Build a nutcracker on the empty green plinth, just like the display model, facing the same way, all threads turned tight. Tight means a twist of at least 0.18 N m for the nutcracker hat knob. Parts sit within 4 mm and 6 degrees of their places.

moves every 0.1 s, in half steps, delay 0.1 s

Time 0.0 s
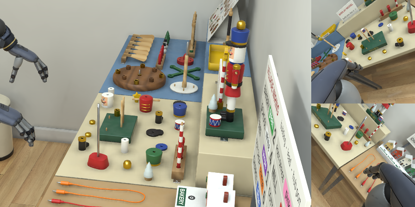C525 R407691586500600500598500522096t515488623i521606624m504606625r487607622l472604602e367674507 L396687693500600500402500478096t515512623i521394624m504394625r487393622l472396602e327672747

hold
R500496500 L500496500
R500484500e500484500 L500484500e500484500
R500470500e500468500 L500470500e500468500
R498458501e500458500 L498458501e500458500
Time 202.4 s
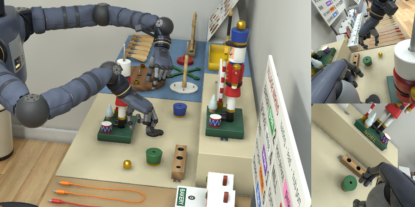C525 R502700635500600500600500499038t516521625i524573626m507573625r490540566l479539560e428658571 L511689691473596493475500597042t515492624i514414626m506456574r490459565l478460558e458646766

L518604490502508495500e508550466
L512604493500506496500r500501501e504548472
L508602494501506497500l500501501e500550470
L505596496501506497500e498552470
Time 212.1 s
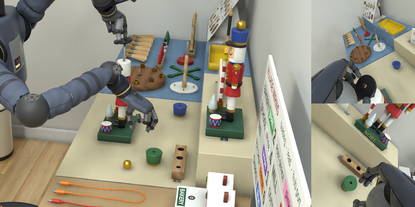C525 R502700635500600500600500499038t516521625i524573626m507573625r490540566l479539560e428658571 L483644690524597497488500401030t516484608i516423608m506455563r490457556l478458551e432586735

L502500499503502512500e517516499
L502500499504502516500
L500500500503500516500e523522497
L498502501502500514500
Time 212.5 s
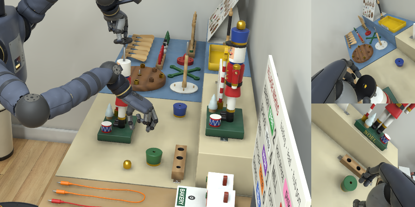C525 R502700635500600500600500499038t516521625i524573626m507573625r490540566l479539560e428658571 L483644690514599499488501401030t516484608i516423608m506455563r490457556l478458551e436590735

L501502502504500514500e520520496
L500504500503500512500
L500508500501500508500
L500512500502500504500
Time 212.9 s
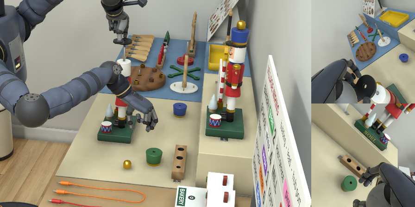C525 R502700635500600500600500499038t516521625i524573626m507573625r490540566l479539560e428658571 L483645690505600501487501401030t516484608i516423608m506455563r490457556l478458551e439593734

L500514500
hold
hold
hold
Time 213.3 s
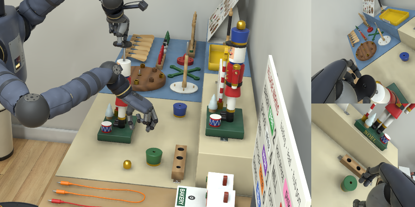C525 R502700635500600500600500499038t516521625i524573626m507573625r490540566l479539560e428658571 L483647690504600501487502401030t516484608i516423608m506455563r490457556l478458551e440594734

L498528501e516518506
L500554500
L502560499
L500552500
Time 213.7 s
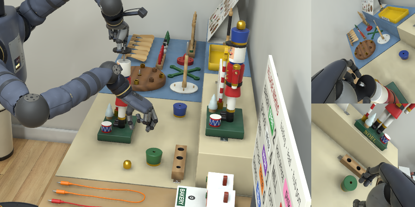C525 R502700635500600500600500499038t516521625i524573626m507573625r490540566l479539560e428658571 L483656690504600501487502401030t516484608i516423608m506455563r490457556l478458551e443598735

L498538501
L498524501
L498512501
hold
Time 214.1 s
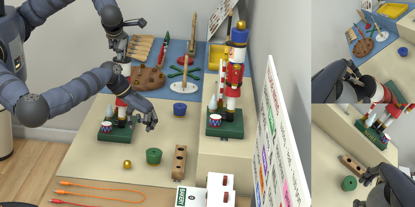C525 R502700635500600500600500499038t516521625i524573626m507573625r490540566l479539560e428658571 L482662690505600501488502401030t516484608i516423608m506455563r490457556l478458551e445600735

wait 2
Lt499494499
L500502500501498502500t499497499i500503499
Lt500500501i500499500
L500498500t500502503i500498501
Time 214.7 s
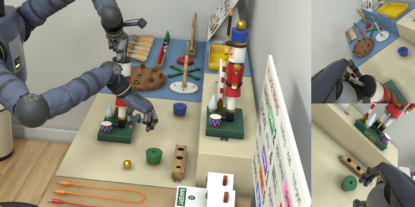C525 R502700635500600500600500499038t516521625i524573626m507573625r490540566l479539560e428658571 L482662690504600501488502401030t516484607i516423608m506455563r490457556l478458551e445601735

L491488504500504500500t500503504i499497503e485478500
L482474510499510498500t500504506i499496505e469458509
L482458529500520496500t500504506i500496508m500501504r500502503l500501503e466454538
L488454553498528494500i500497506m500501507r500501503e471460571
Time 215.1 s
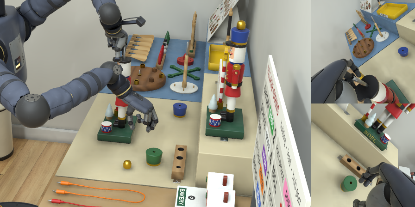C525 R502700635500600500600500499038t516521625i524573626m507573625r490540566l479539560e428658571 L480659692505600501483502402036t516488613i515418612m506455563r490457556l478458551e440594739

L509466572498534494500i500497504m500502507r500502506l501502506
L529484583498536494500t499502501m500500506l501501503
L545502587496536495500m500500504r500500504l500500503
L555512585496536495500r500500502l500500502
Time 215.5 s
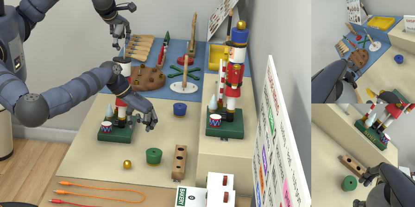C525 R502700635500600500600500499038t516521625i524573626m507573625r490540566l479539560e428658571 L484653708509600497458501409040t515491617i515415618m506457572r490459562l478460556e436592761

L565524577498536494500m500500502r500500502
L572532567498536494500r500500502
L578540556496536495500r500500502l501500501
L584548545496534495500r500501501
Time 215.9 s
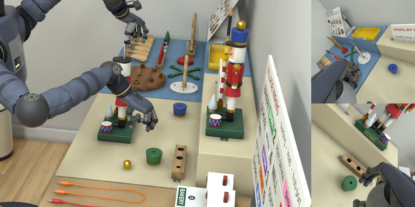C525 R502700635500600500600500499038t516521625i524573626m507573625r490540566l479539560e428658571 L498658724511599491435501424041t515491617i515415618m506457574r490459565l478460558e436601779

L587556533496532495500
L587560522496530495500l500501501
L586564514494528496500e525550509
L582568509494526496500e526548500
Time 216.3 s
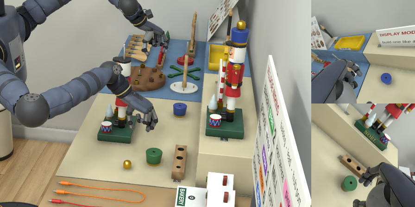C525 R502700635500600500600500499038t516521625i524573626m507573625r490540566l479539560e428658571 L517671730510598486418500443041t515491617i515415618m506457574r490460566l478461559e441612785

L576574505494526496500e529554497
L571582505494524496500e531558491
L560590503497522497500
L549594503497520497500
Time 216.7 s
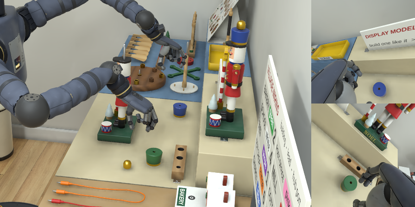C525 R502700635500600500600500499038t516521625i524573626m507573625r490540566l479539560e428658571 L533688732508598480409500460041t515491617i515415618m506457574r490460566l478461560e447625783

L538598502495516498500
L526598500495514498500e519554488
L514582498497510497500
L507560497499506498500
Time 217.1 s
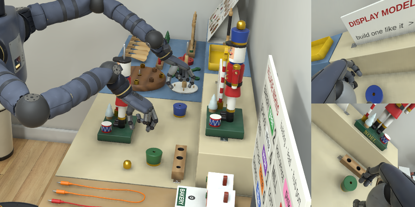C525 R502700635500600500600500499038t516521625i524573626m507573625r490540566l479539560e428658571 L541709733506597477404500472041t515491617i515415618m506457574r490460566l478461560e451637781

L501532497
hold
L499500498
hold
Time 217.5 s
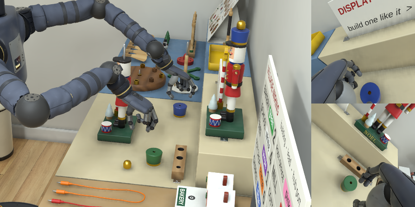C525 R502700635500600500600500499038t516521625i524573626m507573625r490540566l479539560e428658571 L541715732506597477404500474041t515491617i515415618m506457574r490460566l478461560e452639781

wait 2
Lt500501501i499499501
Lt501504504i499494505
Lt502511507i500487507
Lt500516505i501484504
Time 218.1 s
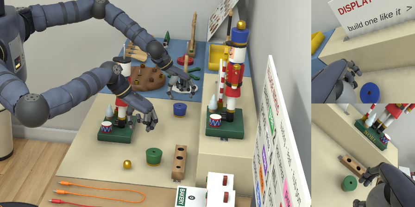C525 R502700635500600500600500499038t516521625i524573626m507573625r490540566l479539560e428658571 L541715732506597477404500473050t516497621i514407623m506457574r490460566l478461560e452639781

Lt499514502i501488501
Lt500509500
Lt500505500
hold
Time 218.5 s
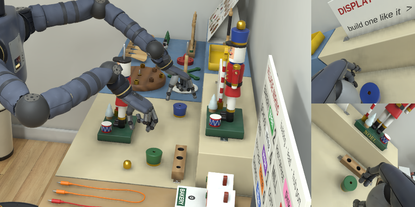C525 R502700635500600500600500499038t516521625i524573626m507573625r490540566l479539560e428658571 L541715732506597477404500473071t516512623i515394624m506457574r490460566l478461560e452639781

hold
Lt500487501i500508501
L500500500500498500500t500484502i500511502
Lt500489501i500513501
Lt500495500i500506500
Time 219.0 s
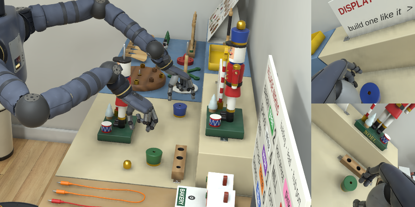C525 R502700635500600500600500499038t516521625i524573626m507573625r490540566l479539560e428658571 L541715732507597477404500472052t516498625i515406626m506457574r490460566l478461560e452639780

Lt500497500i500504500
Lt500496500i500502500
Lt500491500i500507500m500500498r500500498l501499498
L500502500t500498500i500502500m500499500r501500500l501500500
L501522502t500503500i500499500m500500501r500500501
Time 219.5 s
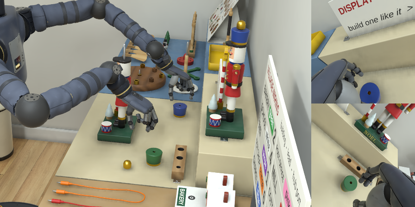C525 R502700635500600500600500499038t516521625i524573626m507573625r490540566l479539560e428658571 L541715732507597477404500473041t516491625i515414625m506456573r490460565l479461559e452639780

L500544504498502501500t500498500i500504500m500500501l500500501
L500548504i500504500
L501540502t500496500i500504500
L499522498t500496500i500505500
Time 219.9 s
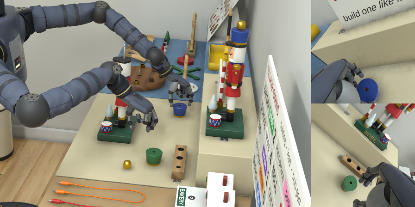C525 R502700635500600500600500499038t516521625i524573626m507573625r490540566l479539560e428658571 L541724733506597476404499473039t516490625i515416626m506456574r490460566l479461560e453645780

L500506500t500502500
L500500500i500505500
Lt499500500i500501500
Lt500494500i500505500m500500499r500500499l500500499
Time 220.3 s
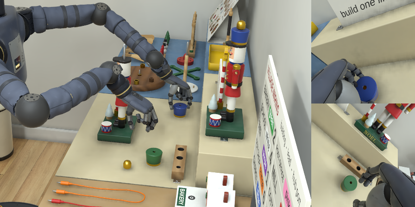C525 R502700635500600500600500499038t516521625i524573626m507573625r490540566l479539560e428658571 L541725733506597476404499473037t515491625i515421626m506456574r490460566l479461560e453646779

Lt500488499i500509499m500500497r500500497l501500497
Lt501487499i501511499
Lt500489499m500500497r500500497l501499497
Lt500487499i501513498m500500497r500500497l501500497
Lm500500497l500500498
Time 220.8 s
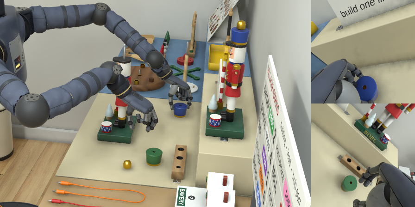C525 R502700635500600500600500499038t516521625i524573626m507573625r490540566l479539560e428658571 L541725733506597476404499473034t515488624i515422626m506456571r490460563l479460556e453646779

L500494500m500500497r500500497l500500498
L500476500e498480501
L498452501m500500497r500499497l500499498
L497424499
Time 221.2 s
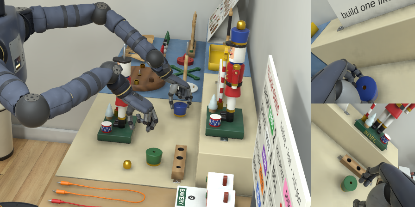C525 R502700635500600500600500499038t516521625i524573626m507573625r490540566l479539560e428658571 L541722733506597476404500473034t515488625i515422625m506456567r490460559l479460554e453642780

L495404498m500500497r500499498l500499498
L491396495500502500500e484442513
L488392492
L483392490500502500500m500499498r500499499l500499499
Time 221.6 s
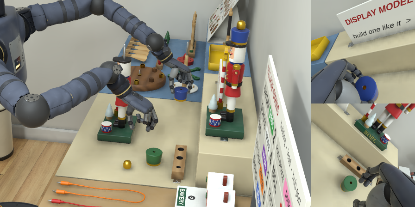C525 R502700635500600500600500499038t516521625i524573626m507573625r490540566l479539560e428658571 L540701732506597476403500474034t515488625i515422625m506456564r490459557l478459552e449631783

L477394488500504500500
L471394484500504500500e480452509
L467398477501506502500r499498499e477448503
L458402472501506502500e477452503
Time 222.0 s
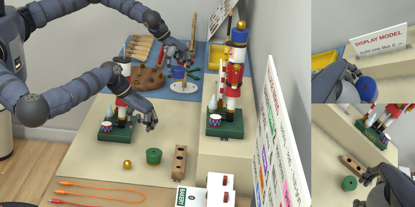C525 R502700635500600500600500499038t516521625i524573626m507573625r490540566l479539560e428658571 L534677729506597476403500476034t515488625i515422625m506455562r490458556l478458551e444620786

L452406468500506500500e476456506
L444412465500508500500e476458504
L439418463501510502500e475460502
L436422457501510502500e478462499
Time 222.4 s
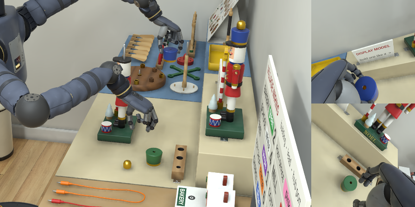C525 R502700635500600500600500499038t516521625i524573626m507573625r490540566l479539560e428658571 L523658721505597476402500482034t515488625i515422625m506455562r489457556l478458551e439611787

L435426454500510500500e479462496
L431430449500510500500e477462492
L428434448500510500500e480464489
L427442444501510502500e483466485
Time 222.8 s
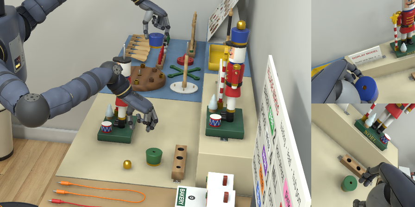C525 R502700635500600500600500499038t516521625i524573626m507573625r490540566l479539560e428658571 L508641711503597476401501489034t515488625i515422625m506455562r489457556l478458551e434602785

L424452439499510503500e485466480
L425464434498512501500e486470478
L428476437500512500500e488474477
L442496451500510500500e495482483
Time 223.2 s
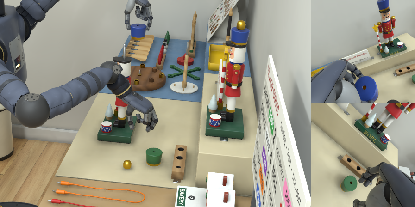C525 R502700635500600500600500499038t516521625i524573626m507573625r490540566l479539560e428658571 L491632697501597475400500498034t515488625i515422625m506455562r489457556l478458551e431596780

L461512469
L481512486
hold
L500498500501502502500
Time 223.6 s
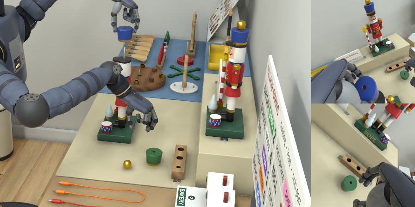C525 R502700635500600500600500499038t516521625i524573626m507573625r490540566l479539560e428658571 L484633691500597475400501500034t515488625i515422625m506455562r489457556l478458551e431594779

hold
hold
L498508496
L500516494
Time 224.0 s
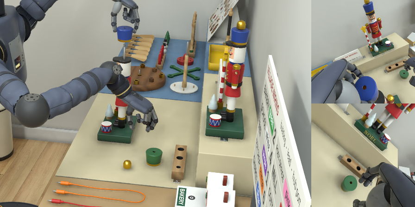C525 R502700635500600500600500499038t516521625i524573626m507573625r490540566l479539560e428658571 L484633691499597476400500501034t515488625i515422625m506455562r489457556l478458551e431594779

L500518496
L499520498
L500530500
L499540503
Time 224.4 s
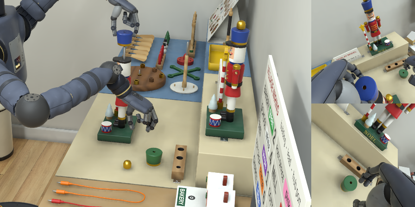C525 R502700635500600500600500499038t516521625i524573626m507573625r490540566l479539560e428658571 L484638690499597476400500501034t515488625i515422625m506455562r489457556l478458551e432596779

L501548502
L500550500t499487498e508510503
L500540500e504506500
L498526501
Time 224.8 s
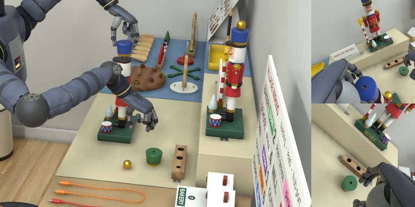C525 R502700635500600500600500499038t516521625i524573626m507573625r490540566l479539560e428658571 L484648690499597476400500501034t514488624i515422625m506455562r489457556l478458551e434598779

L497512499
hold
hold
hold
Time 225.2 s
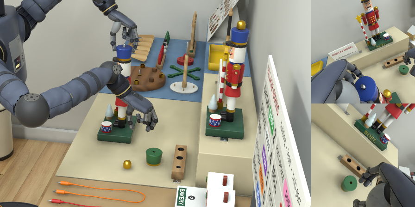C525 R502700635500600500600500499038t516521625i524573626m507573625r490540566l479539560e428658571 L484651690500597476400500501034t513488624i515422625m506455562r489457556l478458551e434599780

R485518491500490500500t499498500i500501500m500502500 L500502500500498500500t501494500i501506500
R473538481500480500500 Lt500500501i500500501
R466550475502474499500 L499502498500498500500t500501500i500498500
R468552475502470499500 Lt500503500i500498500
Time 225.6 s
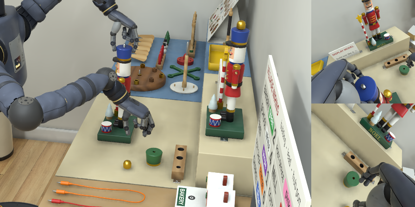C525 R497707632500600500599500512040t515519625i524574626m507574625r490540566l479539560e421660566 L484651690500597476400500500036t513489625i515421626m506455562r489457556l478458551e434599779

R475552476500470500500 L500500500t500504499i500497499
R483548479500470500500 L502498504t500507500i500492500m500501503r500501502l500501501
R490544480500472500500 L502494514500502500500t501505500i500491500m500501507r501504504l501503503
R495538483500478500500 L503492527i500494500m500502507r500501505l500501504
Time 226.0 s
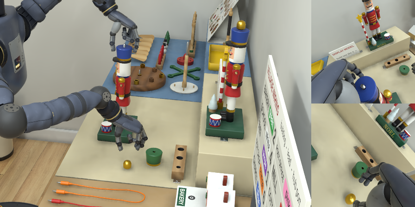C525 R493718627500600500594500534041t515519625i524574626m507575625r490540566l479539560e413663561 L484651691500597476400500500046t513495624i515413626m506456566r490459558l478459552e434599780

R499522492500488500500 L506498550m500500506r500501503l501501503
R499508498 L509508572t501500500m500500505r500499505l501501505
L512520586e470532569
R501498502500500500500 L517524593l500500504e466536569
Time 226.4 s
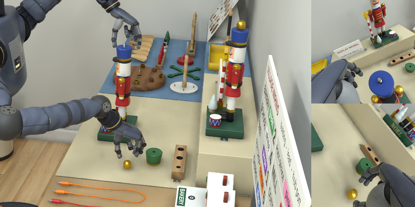C525 R492721626500600500592500539041t515519625i524574626m507575625r490540566l479539560e412663561 L486652705500597475400500501047t515496624i515411625m506457573r490459564l479461558e429604792

L521520591m500500501r500500502e466540564
L524518583l500500501e469542556
L520516568r500501501e475534543
L512514549r500501501e480524530
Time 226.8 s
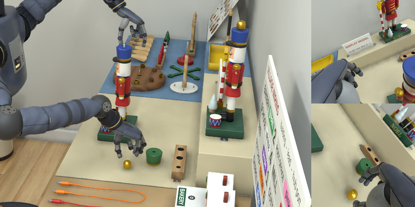C525 R493721626500600500592500539041t515519625i524574626m507575625r490540566l479539560e412663561 L491657724499597475400500501047t515496624i515411625m506457574r490459565l478461560e423613805

L506508526
hold
L500500500
hold
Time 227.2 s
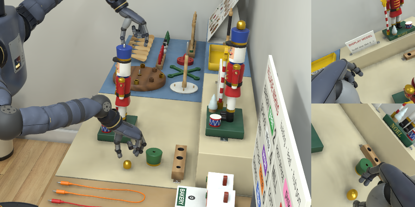C525 R493721626500600500592500539041t515519625i524574626m507575625r490540566l479539560e412663561 L492658727500597476400500501047t515496624i515411625m506457574r490460566l478461560e422615806

R500504500
R500524500500498500500
R500544500t500506500i500493500m500495500
R500548500t500507500
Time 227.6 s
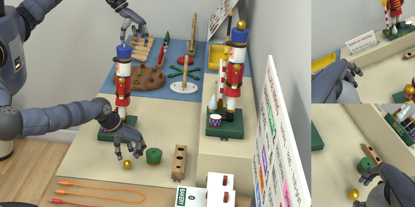C525 R493726626500600500592500540039t515520625i524573626m507574626r490540566l479539560e412665561 L492658727500597476400500501047t515496624i515411625m506457574r490460566l478461560e421615806

R502540499t500507499i500492499m500494499e504508505
R500524500t500506499i500492499m500494499
Rt500506500m500495500
Rt500499500i500499500m500496501
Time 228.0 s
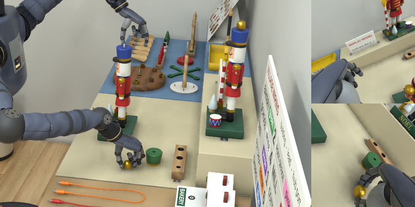C525 R493731626500600500592500540024t515527625i524565626m507566625r490540566l479539560e413666562 L492658727500597476400500501047t515496624i515411625m506457574r490460566l478461560e422614806

Ri500501500m500496501
R500500500m500495500
Rm500494500
Rt500504499i499497499m499498499
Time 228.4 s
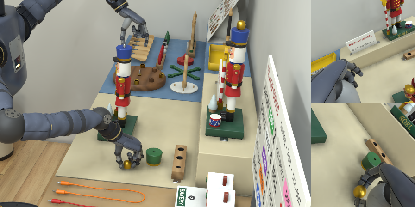C525 R493731626500600500592500540024t515524625i524565626m507561626r490540566l479539560e413666562 L492658727500597476400500501047t515496624i515411625m506457574r490460566l478461560e422614806

Rt501509498i499495499m499498498r500500498l500500498
Ri499496499m500499498r500500497
Rt500507499m500498499r500500497l500500497
Rt500507499m500497499r500500497
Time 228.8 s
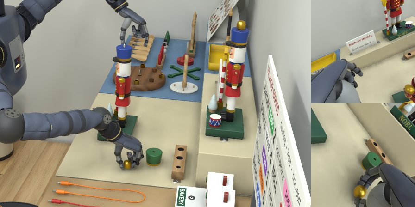C525 R493731626500600500592500540022t515526624i523564625m506562625r490540563l479539558e413666562 L492658727500597476400500501047t515496624i515411625m506457574r490460566l478461560e422614806

Rt500508499i500496499m500496499r500500497l501501497
R500496500r500500497
R500478500500498500500r500500497l501501498
R500454500500494500500r500501497l500500498
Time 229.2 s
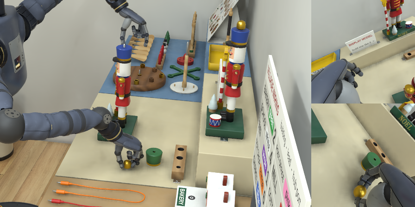C525 R493729626500600500591500540021t515527625i524564625m507562626r490540560l479540555e413666562 L492658727500597476400500501047t515496624i515411625m506457574r490460566l478461560e422614806

R499428503500488500500
R499410507500482500500l500500498
R499400513498478501500
R500396520501472502500t501508498r499501499l500501499
